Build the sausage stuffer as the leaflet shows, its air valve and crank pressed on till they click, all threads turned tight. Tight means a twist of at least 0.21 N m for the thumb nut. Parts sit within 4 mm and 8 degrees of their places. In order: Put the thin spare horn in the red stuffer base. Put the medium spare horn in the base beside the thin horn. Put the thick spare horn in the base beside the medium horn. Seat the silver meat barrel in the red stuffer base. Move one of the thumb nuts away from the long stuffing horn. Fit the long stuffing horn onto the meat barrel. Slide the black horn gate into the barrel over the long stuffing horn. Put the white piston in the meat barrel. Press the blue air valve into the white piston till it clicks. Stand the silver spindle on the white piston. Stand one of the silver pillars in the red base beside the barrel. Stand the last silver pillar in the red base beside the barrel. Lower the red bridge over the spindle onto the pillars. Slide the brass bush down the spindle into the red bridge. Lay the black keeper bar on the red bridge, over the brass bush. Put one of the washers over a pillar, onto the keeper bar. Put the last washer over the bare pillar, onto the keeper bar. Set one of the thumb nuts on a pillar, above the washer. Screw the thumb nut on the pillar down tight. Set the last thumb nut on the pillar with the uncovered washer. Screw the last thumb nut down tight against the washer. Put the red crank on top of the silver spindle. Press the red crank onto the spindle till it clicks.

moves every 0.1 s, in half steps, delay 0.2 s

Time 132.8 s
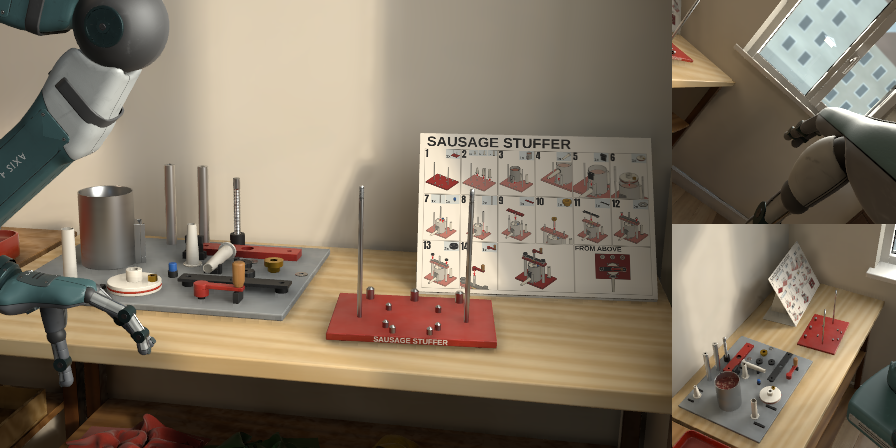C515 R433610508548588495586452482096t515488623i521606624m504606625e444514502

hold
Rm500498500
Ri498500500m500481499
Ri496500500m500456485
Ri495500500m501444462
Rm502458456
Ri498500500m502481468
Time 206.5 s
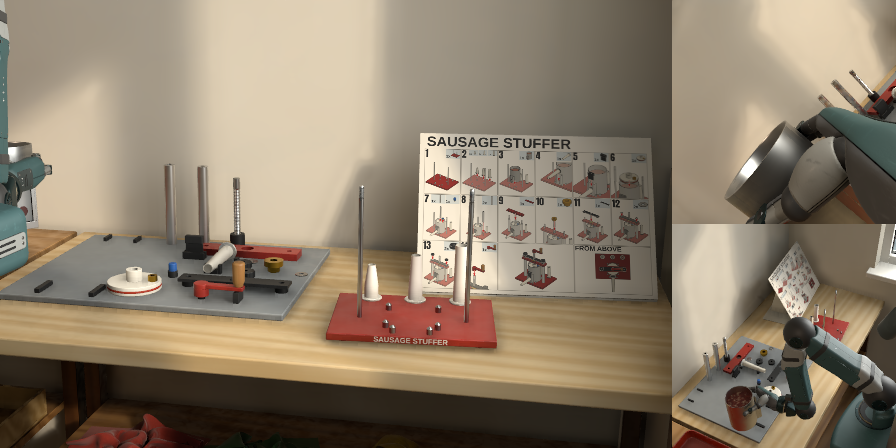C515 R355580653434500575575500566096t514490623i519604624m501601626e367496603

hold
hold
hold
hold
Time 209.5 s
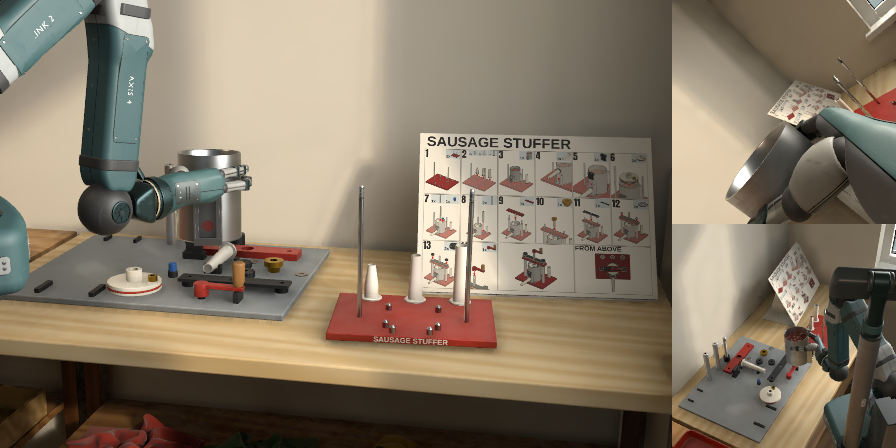C515 R452578624506500600600500494096t513490623i520602625m502601626e422492579

B500500420
B500500425
B500500429
B500500435
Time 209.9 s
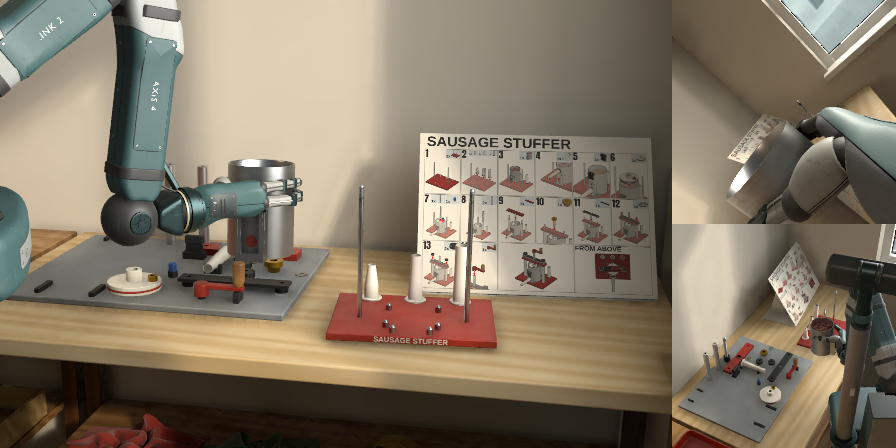C515 R471578604526500596596500474096t513490623i520602625m502601626e434492565

B500500441
R498494499 B500500448
B500500455
B500500462
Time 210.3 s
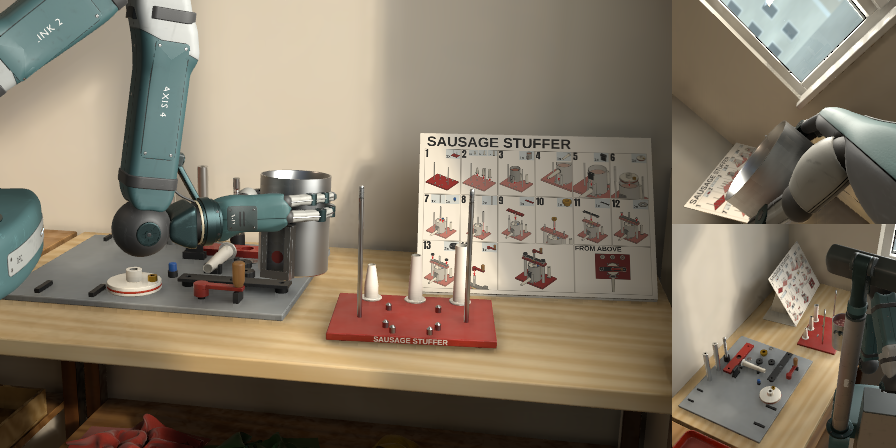C515 R486578581546500589589500454096t513490623i520602625m502601626e441492552

B500500470
B500500479
R497494501 B500500488
hold
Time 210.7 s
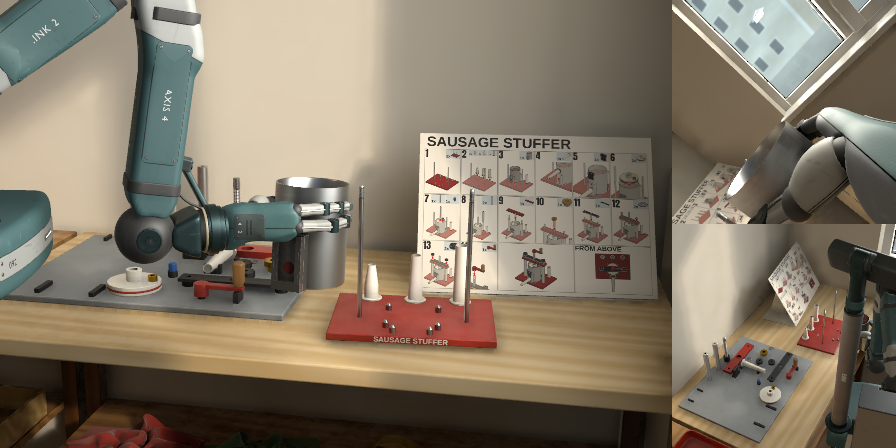C515 R492578569555500584584500445096t513490623i520602625m502601626e444492543

B501500499
B502500500
B503500500
R498496499 B504500500
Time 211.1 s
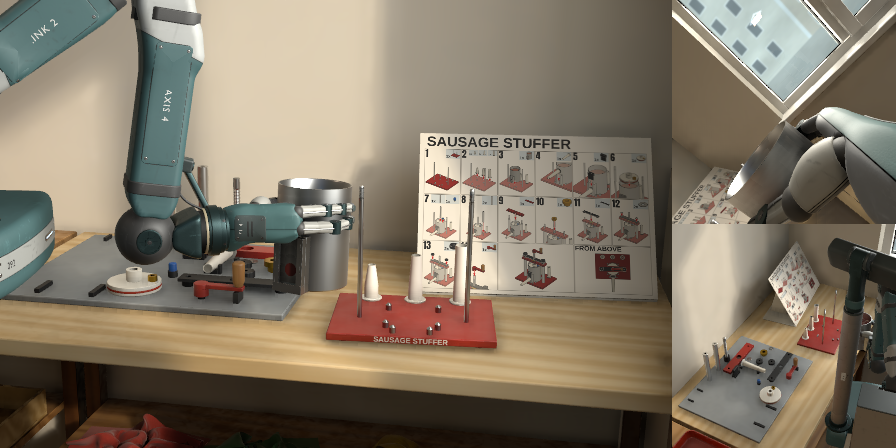C515 R493578567556500583583500444096t513490623i520602625m502601626e445492542

B506500499
B507500499
B508500498
Ri499464503m502476500 B509500498
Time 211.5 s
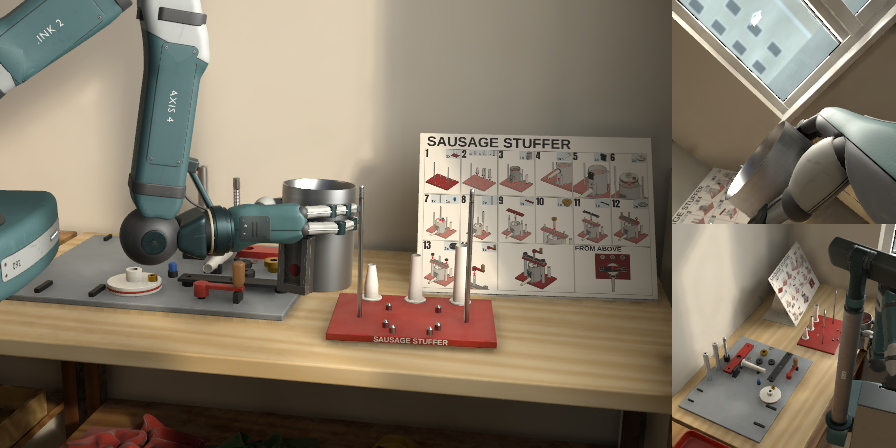C515 R494578567556500583583500444096t513490623i520602625m502601626e447492542

B510500498
B510500498
B510500498
B511500498
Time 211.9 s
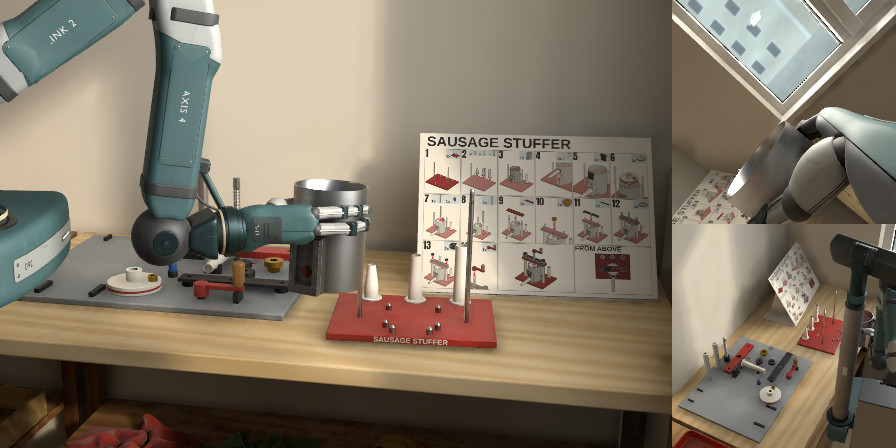C515 R499578566556500583583500444096t513490623i519603625m502601626e450492541

B512500498
R498494499500500500500 B512500498
B511500498
R498494499 B510500498
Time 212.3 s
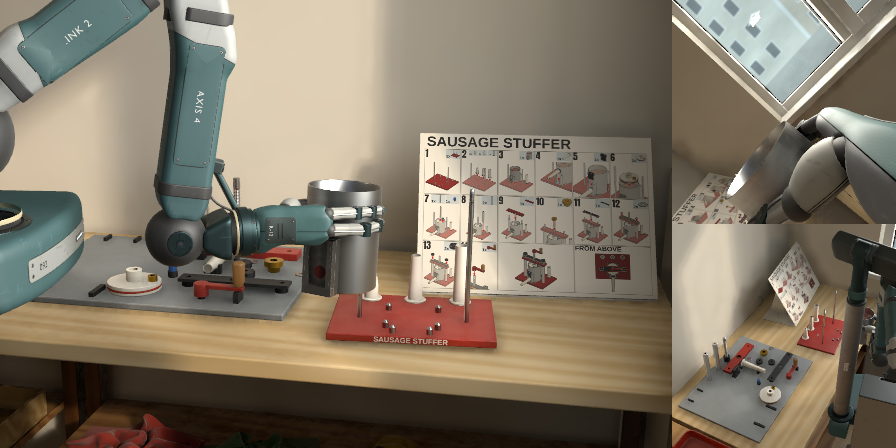C515 R503578565557500582582500443096t513490623i519603625m502601626e455492541

B510500498
B510500498
B510500498
Rt504533501 B509500499
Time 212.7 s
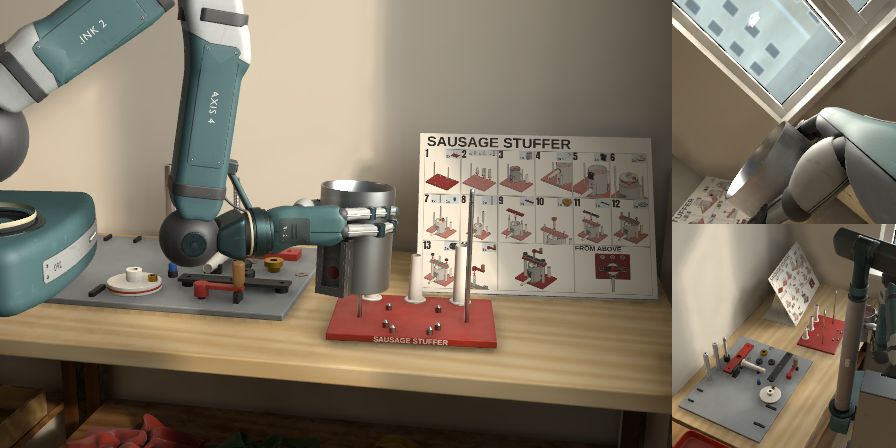C515 R508578565557500582582500443096t513490623i519603625m502601626e459492540

B507500499
B506500499
B505500499
B504500499
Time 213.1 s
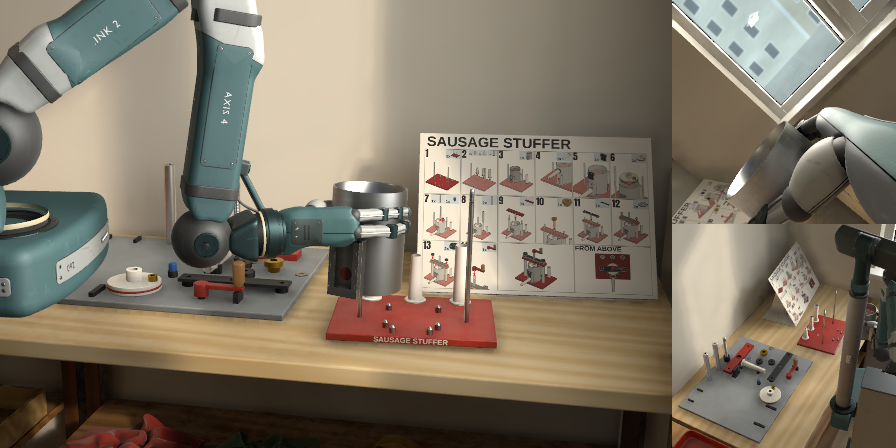C515 R511578564557500582582500443096t513490623i519603625m502601626e463492540

B503500500
hold
hold
hold
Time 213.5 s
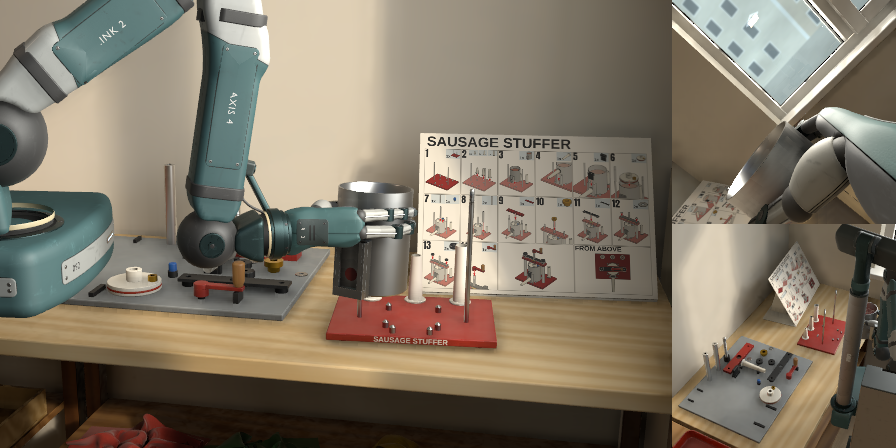C515 R513578564558500582582500442096t512490623i519603625m502601626e465492539

hold
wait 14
R508500515500498500500
R521506534501494498500
R533512556501490498500
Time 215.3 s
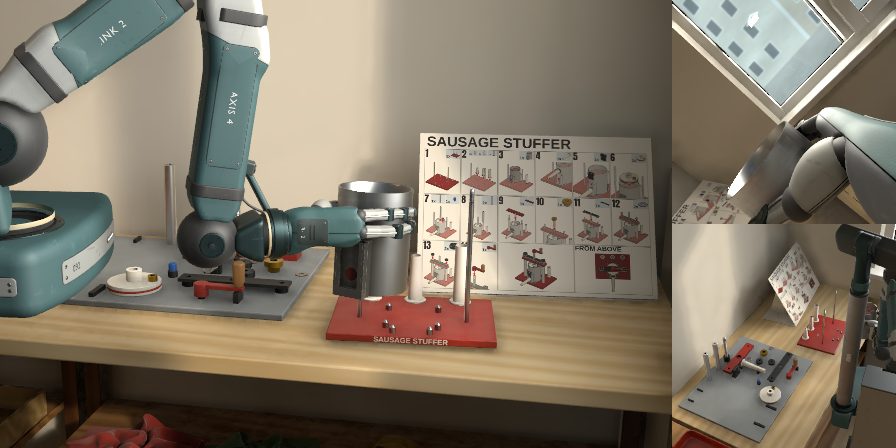C515 R513578564557500582582500443096t512490623i519603625m502601626e465492539

R537516570503488499500
R539518577503486499500
R536518580503486499500
R535518582501486498500
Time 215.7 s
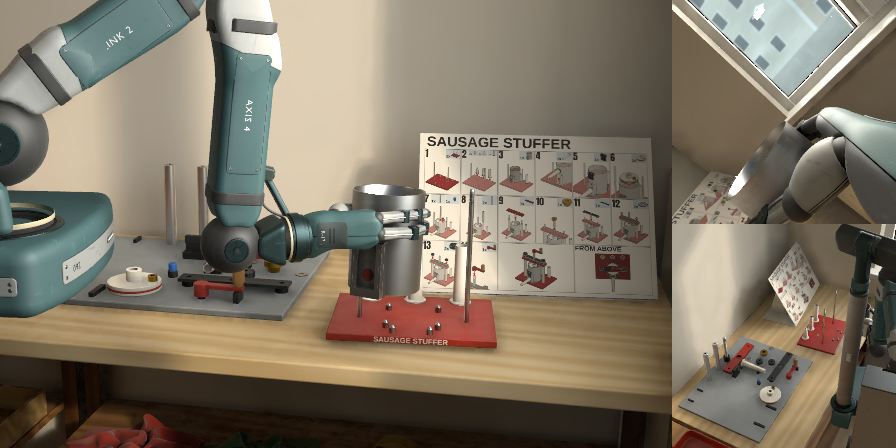C515 R519581574552499585585500448096t512490623i519603625m502601626e467496544

R533518583501488498500
R528518584503488499500
R525520583503488499500
R518534570503490499500
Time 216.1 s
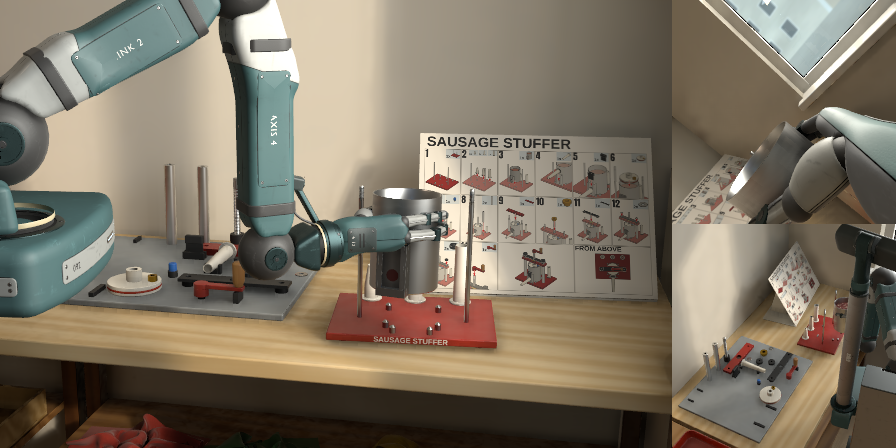C515 R527586591544497590590499456096t512490623i519603625m502601626e468503552

R513548552501492498500
R506550529501496498500
R501538509
R498518499
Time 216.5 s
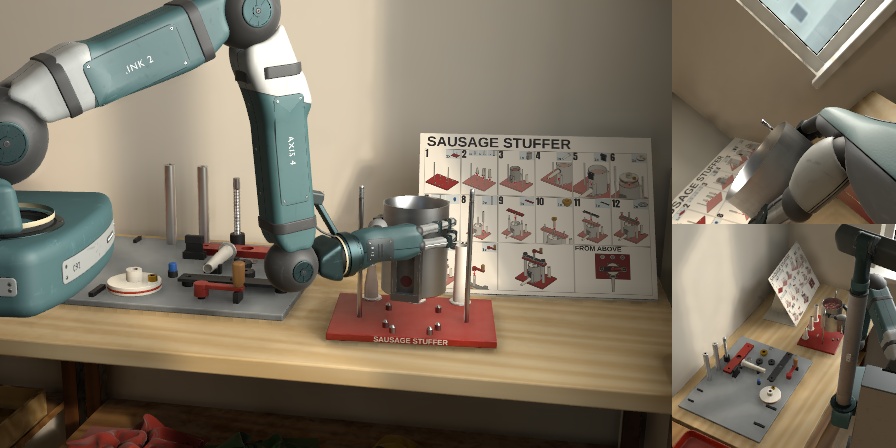C515 R531594606537494593593499463096t512490623i519603625m502601626e470513560

hold
hold
hold
R499494497
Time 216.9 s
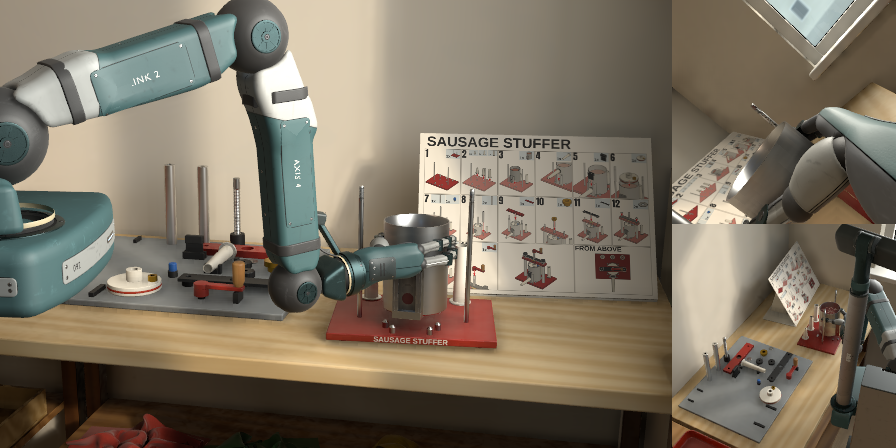C515 R531600607537494593593499463096t512490623i519603625m502601626e472519561

hold
R499492496
hold
hold
hold
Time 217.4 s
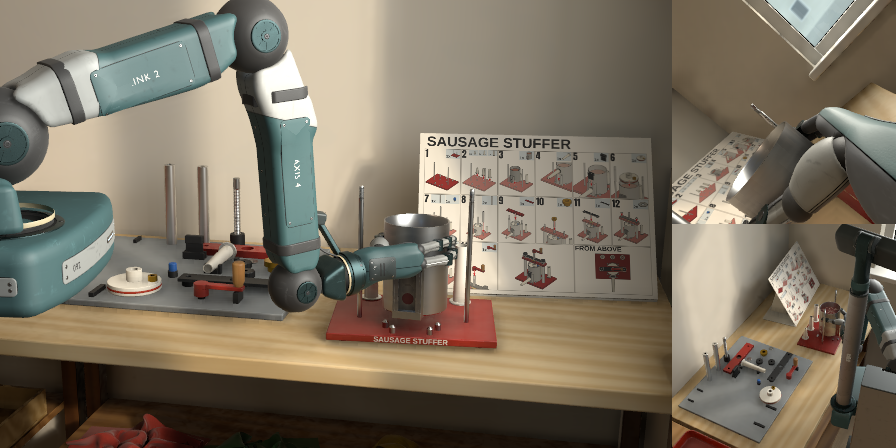C515 R531600607537494593593499463096t512490623i519603625m502601626e472519561

R496504501504500501500
R494514500506498500500
R494518500
R496514499502500501500
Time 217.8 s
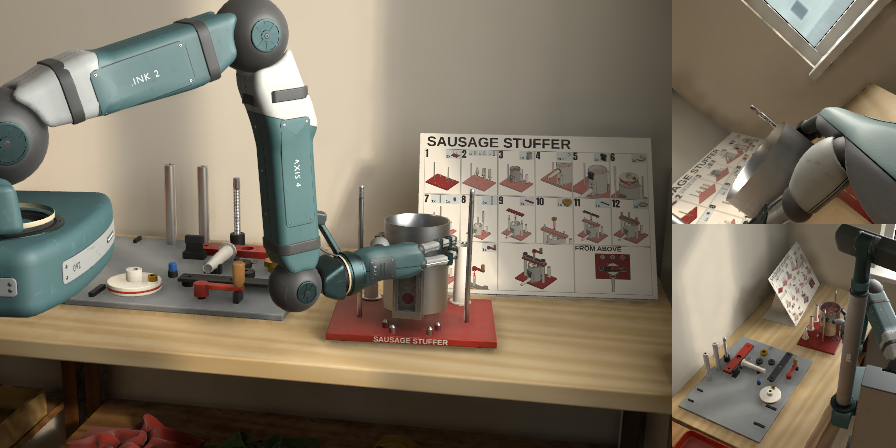C515 R531600607537493593593499463096t512490623i519603625m502601626e472520561

R498512499502500501500
R499514497
hold
hold
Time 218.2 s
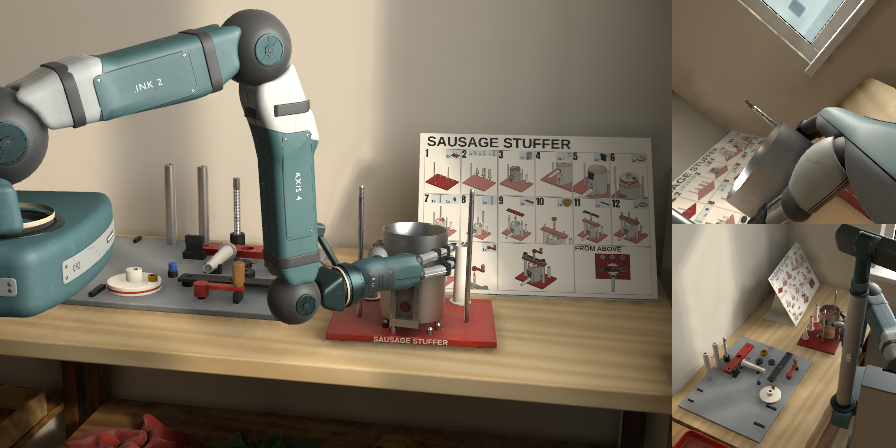C515 R531604607536491593593500463096t513490623i520603625m502601626e473524562

hold
R495508496t500525502i499472504m502482500
Rt500508502i500491503m501494501
Rt500499500i500501500m500501500
Rt499497500i500501500m500503500
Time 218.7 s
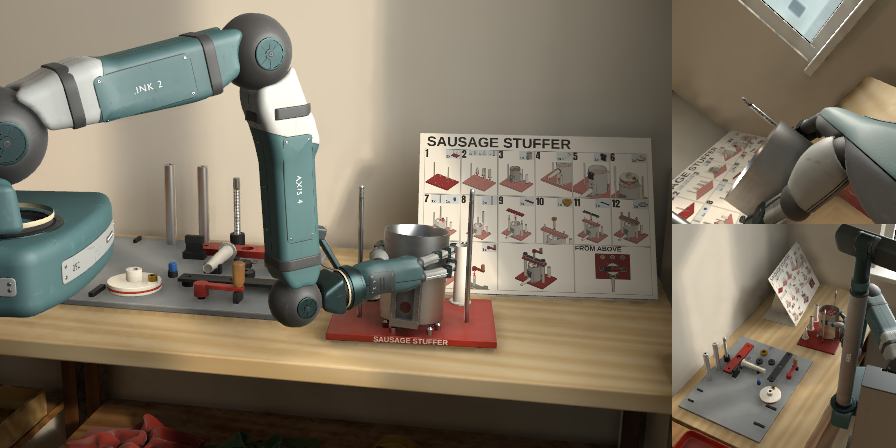C515 R531605607536491593593500463096t517490623i521603625m502601626e473525562

Rt500496499i499504498m499506498
Rt500493497i500507496m501511495
Rt499495498i500507496m501507497
Rt499498499i500508495m502503499
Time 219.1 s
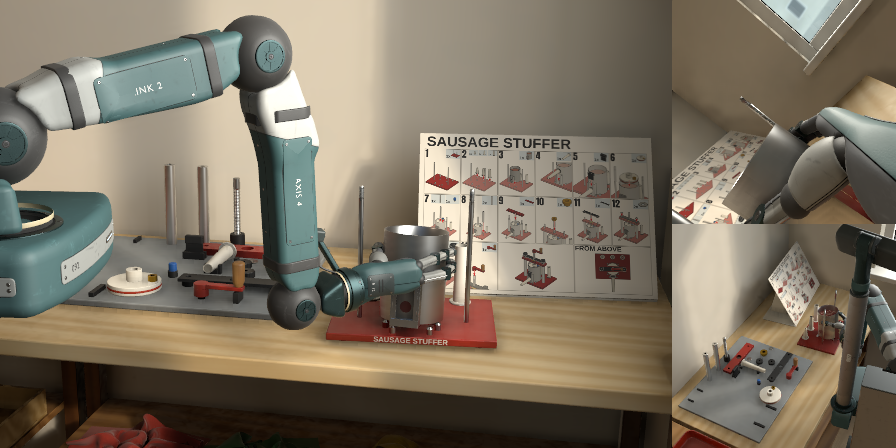C515 R531605607536491593593500463096t516487623i521606624m502604626e473526562

Ri500506496m501500500
Ri500502498
Rt500501500
Ri501501499
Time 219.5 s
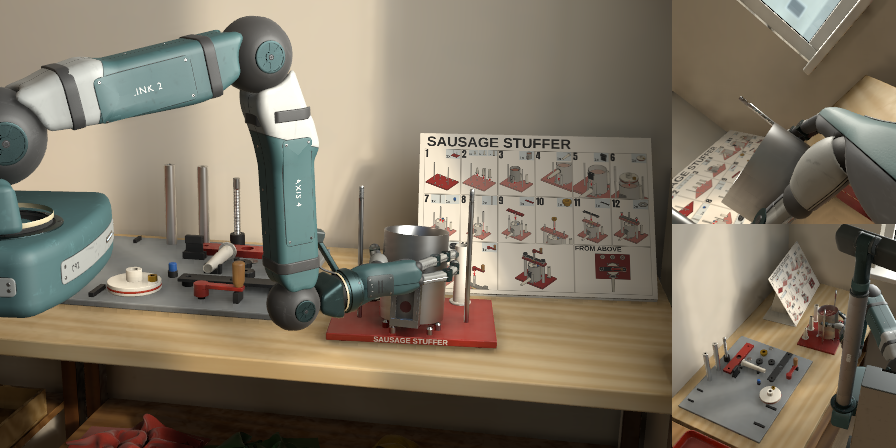C515 R530606607536491593593500463096t515482621i521610622m504611623e473526562

Ri501504498
Ri501505497
Ri501505497
Ri500504497
Ri500502498
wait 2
Ri500504498
R500500500i500504497
R502502501i500505496
Ri500505495
Ri500502498
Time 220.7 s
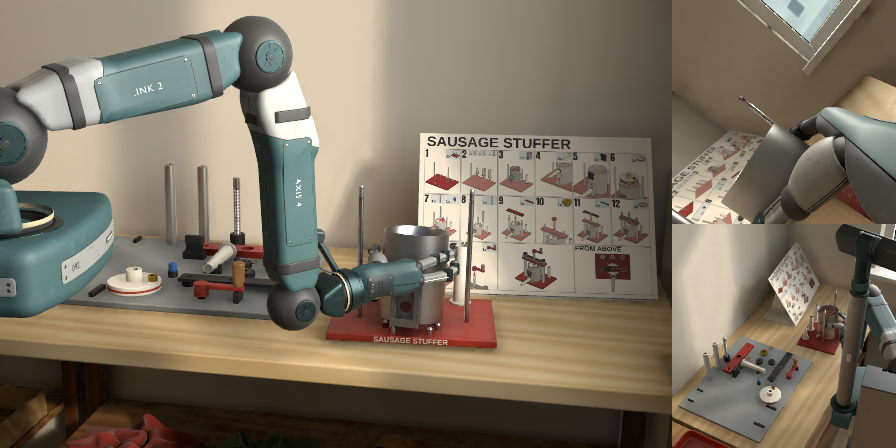C515 R531606607536491593593500463096t515483621i521608623m504611623e473526562

hold
Ri500499502
Ri500499501
R501498504497500501500t500499499
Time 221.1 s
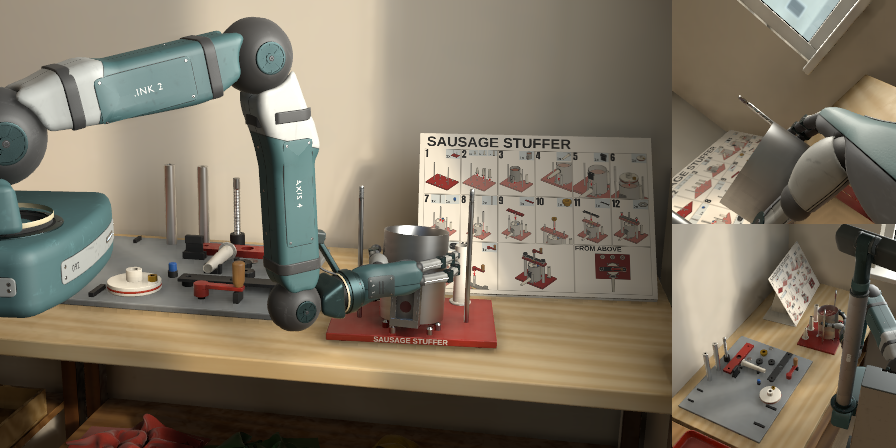C515 R531606607536491593593500463096t515483621i521612621m504611623e473526562

R501498509493500502500
R503498509491500501500
R501498509491500503500
R503496509492498504500
